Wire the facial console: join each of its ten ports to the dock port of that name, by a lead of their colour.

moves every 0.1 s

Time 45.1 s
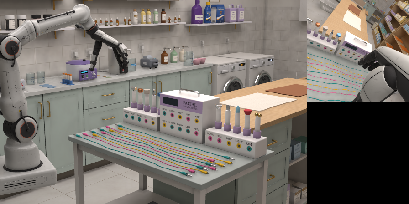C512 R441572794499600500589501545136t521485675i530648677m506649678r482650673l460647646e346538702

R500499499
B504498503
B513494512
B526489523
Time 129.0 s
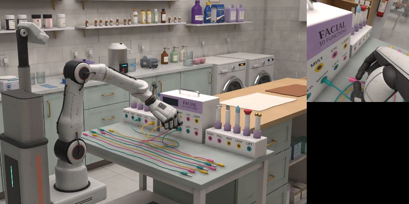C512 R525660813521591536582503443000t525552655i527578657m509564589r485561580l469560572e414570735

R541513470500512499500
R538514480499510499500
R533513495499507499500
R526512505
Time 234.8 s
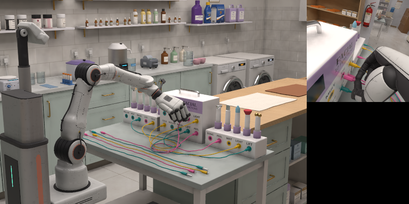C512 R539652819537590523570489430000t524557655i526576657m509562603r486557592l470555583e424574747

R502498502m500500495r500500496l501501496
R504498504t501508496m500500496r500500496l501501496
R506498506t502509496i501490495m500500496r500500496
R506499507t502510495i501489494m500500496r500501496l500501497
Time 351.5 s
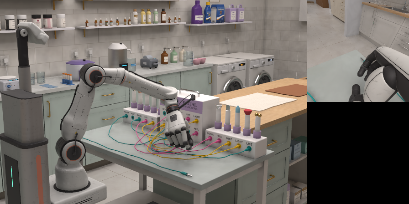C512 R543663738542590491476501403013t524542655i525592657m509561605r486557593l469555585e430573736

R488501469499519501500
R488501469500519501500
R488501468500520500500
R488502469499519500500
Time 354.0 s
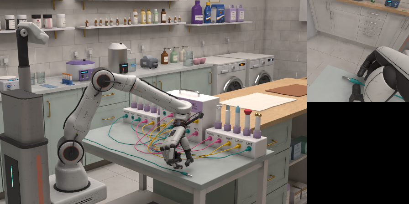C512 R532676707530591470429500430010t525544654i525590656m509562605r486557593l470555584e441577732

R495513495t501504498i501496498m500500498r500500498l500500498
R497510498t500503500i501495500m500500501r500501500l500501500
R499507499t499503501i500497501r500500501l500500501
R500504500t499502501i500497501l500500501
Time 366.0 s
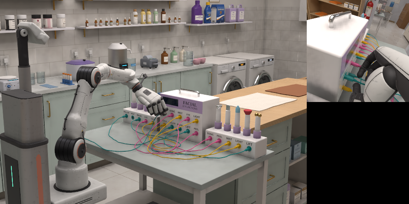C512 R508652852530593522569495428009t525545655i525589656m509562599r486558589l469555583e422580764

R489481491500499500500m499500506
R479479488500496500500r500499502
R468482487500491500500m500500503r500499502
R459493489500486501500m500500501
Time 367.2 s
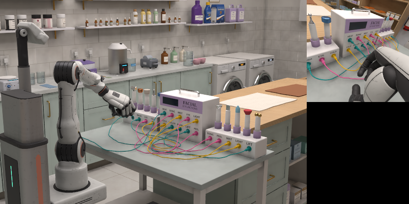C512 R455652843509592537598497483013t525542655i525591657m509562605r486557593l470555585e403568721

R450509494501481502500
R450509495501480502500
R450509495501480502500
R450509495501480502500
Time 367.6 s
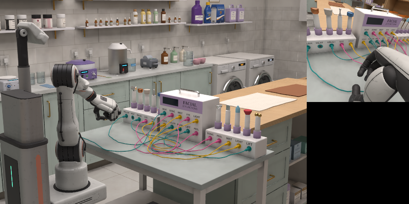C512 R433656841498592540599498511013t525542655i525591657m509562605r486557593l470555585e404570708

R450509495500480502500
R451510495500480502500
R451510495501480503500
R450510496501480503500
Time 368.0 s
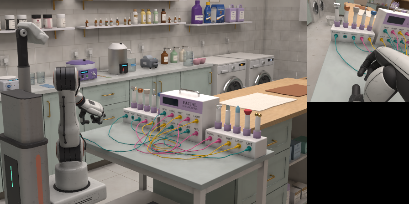C512 R410661839485591538592499539013t525542655i525591657m509562605r486557593l470555585e408572701

R452511497501481502500
R461517500500486502500
R470522503500490502500
R482521505500494502500
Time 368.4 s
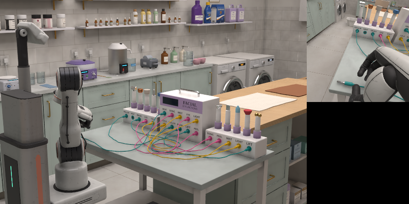C512 R394667839477591535582499557013t525542655i525591657m509562605r486557593l470555585e410571702

R490516505
R497508503
hold
hold
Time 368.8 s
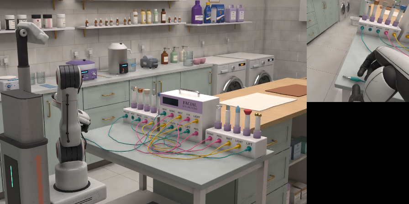C512 R389673840475591534580500560013t525542655i525591657m509562605r486557593l470555585e409570706

hold
R501500500
R501500501
R502500501
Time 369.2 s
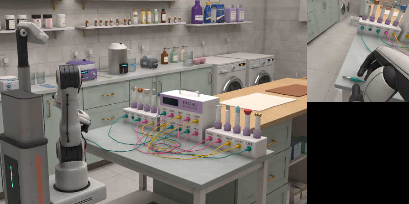C512 R389673840474591534580500560013t525542655i525591657m509562605r486557593l470555585e409570706

hold
R501499500
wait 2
R503502502
R506507505t500503499i500497499m500500499r500500499l500500499
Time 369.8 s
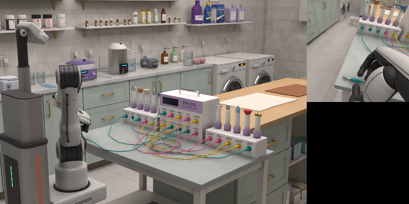C512 R390673841475591534580500560013t525542655i525591657m509562605r486557593l470555585e409570707

R508511507t500503500i500497500m500500501r500500501l500500501
R509514507t500501500i500498500m500500501r500499500l501500500
R507513505t500504499i500496499m500500497r500500498l500501498
R504512502t500499500i500499500m500500501r499500500l500500499
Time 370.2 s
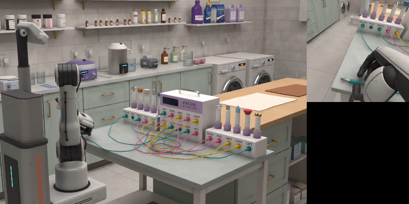C512 R393678844474591534580500560009t525545654i525589656m509562605r486557593l470555585e406569712

R502509500t500501499i500497499m500500499r500500499
R501506500t500500501i500498501m500500502r500500502l500499501
R500502500t500504501i501496501
Rt500504501i501495501
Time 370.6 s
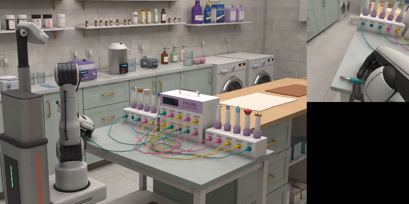C512 R394682844474591534580500560006t525546654i525586657m509561604r486557593l469555584e406569715

Rt500504500i501495500
Rt500503500i500494500
Rt500503500i500494500
Rt500499500i500499499
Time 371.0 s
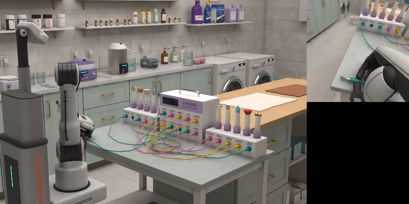C512 R393682844475591534580500560000t525550655i526580658m509561605r486557594l469555584e406569715

R501500499499500500500t500502498i500497497m500501499r500500499l501501499
Rt500506497i501494496m500500496r500500496l501501497
Rt501509496i502492496m500500495l501501496
Rm500500495r500500496l501501496
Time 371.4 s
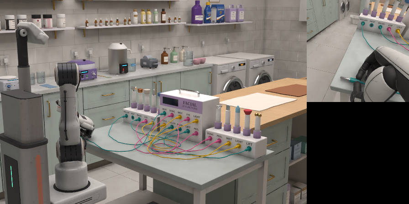C512 R394682844475591533580501560000t524551654i526578656m509562601r486557591l470556581e406569715

R501495499t501509497i501492497m500500495r500500496l501501496
R501488499m500500496r500500496
R504478500501502500500t501509496m500500496r500501496l500501497
R509471502500505500500m500500496r500501496l500501497
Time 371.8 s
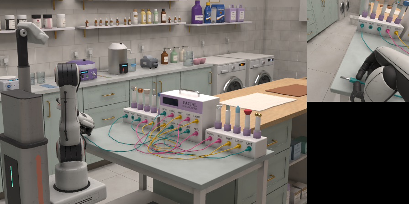C512 R394678844475591534580500559000t524551655i526578657m509562596r486557586l470557577e407569712

R515471508500509500500m500500496r500501496l500501497
R520477515500514500500m500501496r499501496l500501497
R524482520500518501500
R525485521500520501500m500502498r499502498l500501498
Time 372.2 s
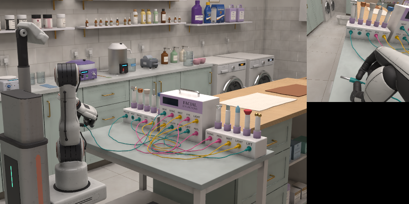C512 R401667849480591538589501545000t525552655i526578657m509563591r486558581l469559573e406569714

R525487521500520500500
R525489522500520500500
R525490522501520500500m500500499r500502499
R525492522501520500500
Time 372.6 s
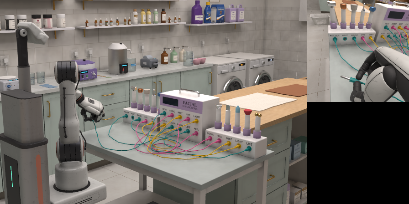C512 R414662860492590542599502514000t525552654i526578657m509564589r486560580l469559572e403568728

R525494521500519500500
R526497522500519500500
R525499522501520500500
R524501521501520500500
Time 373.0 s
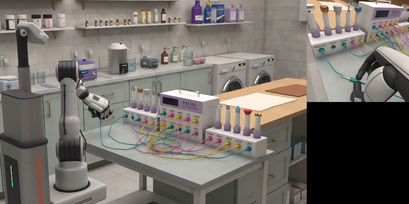C512 R424660868502591542599503488000t525552654i526578657m509564589r486561579l469559572e401571745

R524503521501519500500
R525506521500519500500
R525508521500519500500
R524509521501518500500
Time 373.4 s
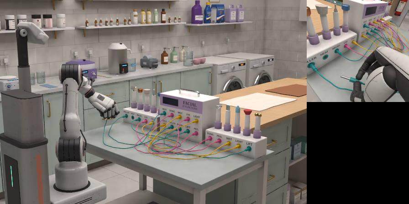C512 R435662877514591540591504460000t525552654i526578657m509564589r486561579l469559572e401578764

R525509522501519500500
R526509522501519500500
R526511523501516500500
R526512524501511500500
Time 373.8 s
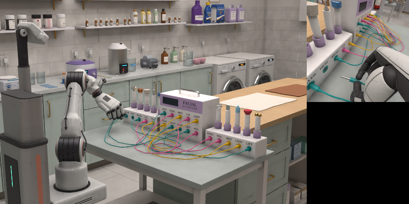C512 R448667888525591534575505433000t525552654i526578657m509564589r486561579l469559572e404591783

R523511521501507500500
R518508515
R510504509
hold
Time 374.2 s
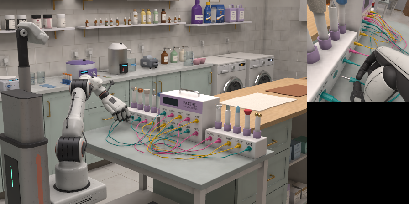C512 R456672896527591532570505429000t525552654i526578657m509564589r486561579l469559572e407600792

Rt501506497i501494497
Rt501504498i501497499
Rm500500501l500500501
Rt500504498
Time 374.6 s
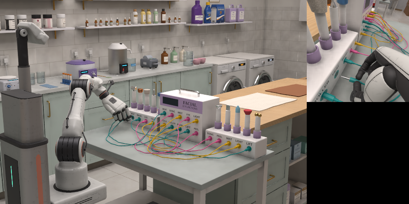C512 R456672896527590533570505429000t525552655i526578657m509564589r486561579l469559572e407600792

Rr500500501
R499498498
hold
hold
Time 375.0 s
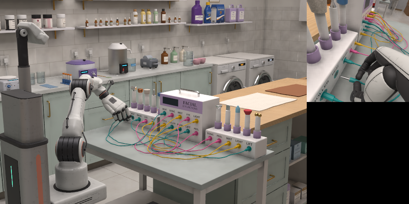C512 R456672896527590533570505429000t525552655i527578657m509564590r486561580l468559573e407600792

hold
R502499501499505501500
R504500504498510502500
R505501505498508502500i500496498
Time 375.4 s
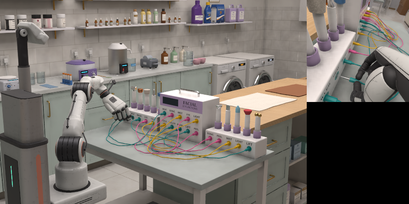C512 R456672897528592529564505423000t524552654i526578657m509564590r486561580l468559573e408605796

R504500503t501505497i501495497r500500499l501500500
R503498501t501506497i501494497
R503498501t501504498i501496498
R503499502
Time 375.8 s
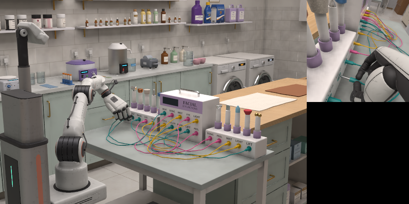C512 R458672898528592528563505423000t525552654i526578657m509564590r486561580l469560573e409609799

R504499503
R504499503
R504499503
R505499503
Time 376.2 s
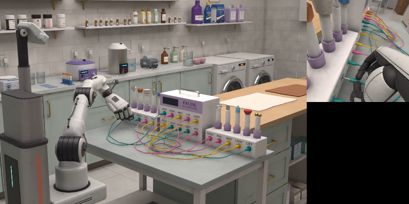C512 R460672900528592528563505423000t525551654i527578657m509564590r486561580l469560573e409612801

R505499503
R504499502
R502499500
Rt501505498i500496498
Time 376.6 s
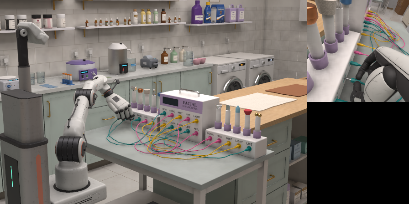C512 R461672901528592528563505423000t525551654i527578657m509564590r486561580l469560573e410615802

Rt501504498
Rt501505498m500500501r499500500l501499501
R501499499t501508496i501493496
R501498500t501509496l501500500
R503498501t502510496i502491496m500500499r500500499
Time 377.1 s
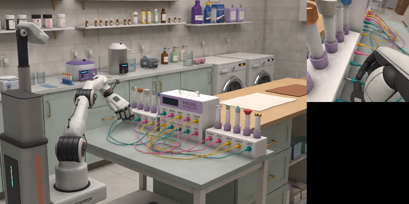C512 R461672901528592528563505423000t524551654i526578657m509564590r485561580l469559573e410615802

R504499501t502511495i502490495l500501499
R505499502t502513494i502488493
R505499502t503515493i503486492
Rt503517492i503484491
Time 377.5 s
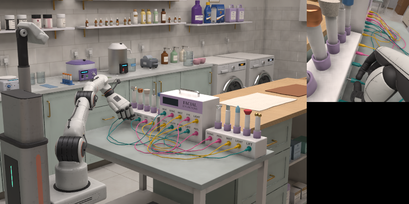C512 R462672902527592528563505423000t524552654i526578657m509564589r485561580l468560572e411618804

Rt503518491i503483490
R502499499
Ri503483489
Rt504518491
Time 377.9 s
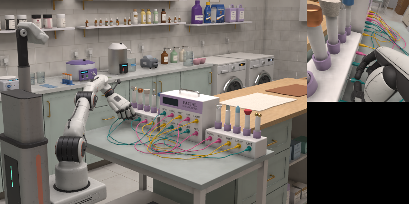C512 R462672902528592528563505423000t524552654i530578658m509564589r485561580l468560572e411618804

Rt503514493i499485491
R500499498t501505498i499495498
R499499497t501500500i501500500
Rt501499500i502502500
